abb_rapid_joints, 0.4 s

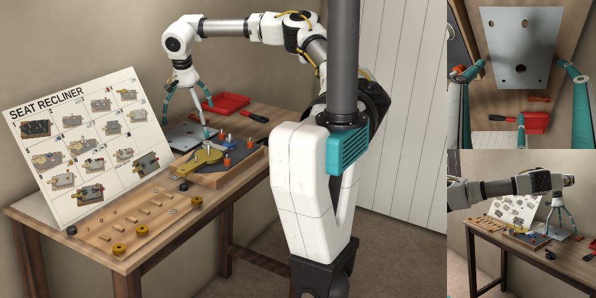R joints 113 46 -115 65 -89 88 -135, 666 -414 50, 1 -25 -97, 88 -46 13, 175, tips 0 -96 200, 83 48 200, -83 48 200. Torso joints 277. Base. Camera -307 791 708, 52 -73 -44, -81 -58 1
MoveAbsJ [113.1,46.3,-114.9,64.9,-88.5,87.8,-135.2], vmax, fine, tool0;
g_MoveTo 174.9;
Set_thumb [0.0,-96.2,199.7];
Set_index [83.4,48.0,199.6];
Set_middle [-83.4,48.1,199.5];
Set_torso [277.3];
Set_base [0.0,0.0,0.0];

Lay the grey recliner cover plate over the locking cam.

MoveAbsJ [111.8,46.3,-115.0,64.8,-88.9,86.4,-135.0], vmax, fine, tool0;
Set_thumb [0.0,-96.2,199.8];
Set_index [83.7,48.7,199.7];
Set_middle [-83.3,48.6,199.5];
Set_base [0.0,0.1,0.0];
